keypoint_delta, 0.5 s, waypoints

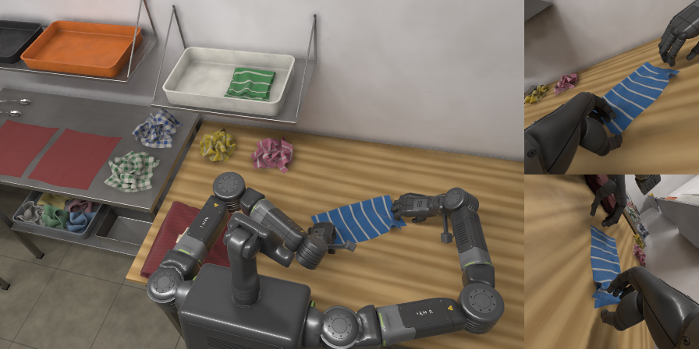R 339 1242 781, -1 96 29, -96 -9 28, 33, tips 15 23 124, 21 71 126, 4 71 125, -13 71 122, -28 73 110. L 96 1244 706, 26 96 10, -6 12 -99, 32, tips 15 -24 124, 21 -70 125, 4 -70 126, -13 -71 122, -28 -73 110. Base. Camera 1293, -8 78 63, 99 10 0

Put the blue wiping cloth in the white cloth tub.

R495473511500508453513503504t500495500i500504500m500505500r500503500l500504500 L499474518487499472517501484t500505500i500495500m500496500r500495500l500495499 B500500500
